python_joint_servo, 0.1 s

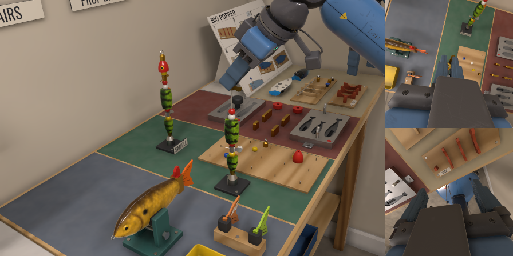R joints -31 23 88 0 -110 31, 495 31 122, 0 0 -100, 0 -100 0, 94. L joints 58 18 111 21 -95 -27, 430 622 250, 57 24 -78, 38 -92 -1, 10. Torso joints 787. Base. Camera -66 1063 489, 73 -51 -46, -59 -80 -6
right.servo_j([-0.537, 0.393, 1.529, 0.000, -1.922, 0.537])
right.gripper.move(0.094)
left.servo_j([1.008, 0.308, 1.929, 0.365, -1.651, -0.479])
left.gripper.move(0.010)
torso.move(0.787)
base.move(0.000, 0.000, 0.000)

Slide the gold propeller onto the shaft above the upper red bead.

right.servo_j([-0.538, 0.396, 1.525, -0.001, -1.923, 0.538])
left.servo_j([1.007, 0.308, 1.914, 0.362, -1.647, -0.480])
left.gripper.move(0.000)
